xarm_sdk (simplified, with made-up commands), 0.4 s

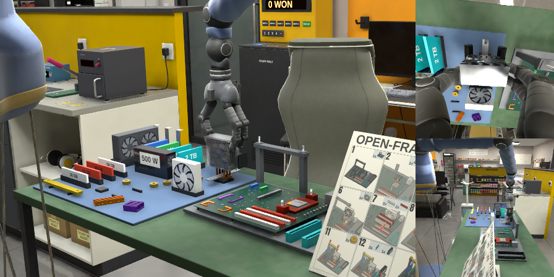R 749 -356 133, 0 1 -100, -40 -91 -1, 86, tips 0 -56 177, 15 53 178, -15 53 178. Base. Camera -961 -948 577, 91 34 -24, 34 -94 -4
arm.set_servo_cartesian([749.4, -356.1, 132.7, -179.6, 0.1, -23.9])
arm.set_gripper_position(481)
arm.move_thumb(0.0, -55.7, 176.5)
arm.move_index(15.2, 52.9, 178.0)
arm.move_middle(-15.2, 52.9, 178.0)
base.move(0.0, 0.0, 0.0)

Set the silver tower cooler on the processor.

arm.set_servo_cartesian([749.4, -355.6, 154.9, -179.7, 0.2, -23.9])
arm.set_gripper_position(400)
arm.move_thumb(0.0, -40.6, 175.6)
arm.move_index(15.2, 39.4, 177.0)
arm.move_middle(-15.2, 38.7, 176.9)
